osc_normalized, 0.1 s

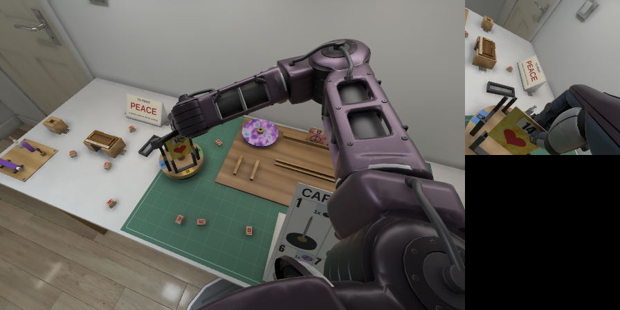R 522 -71 990, 11 2 -99, 99 4 11, 0, tips 13 33 104, 20 43 106, 5 43 105, -9 35 49, -18 34 44. Base. Head -26 54. Camera 117 -34 1431, 53 -26 -81, -44 -90 0

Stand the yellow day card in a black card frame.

[-0.001, -0.002, -0.012, 0.000, 0.000, 0.000, 1.00, 0.000, 0.000, 0.000, 0.000, 0.000, 0.000, 0.000, 0.000, 0.000, 0.000, 0.000, 0.000, 0.000, 0.000, 0.000, 0.000, 0.000, 0.000, 0.000, 0.000]
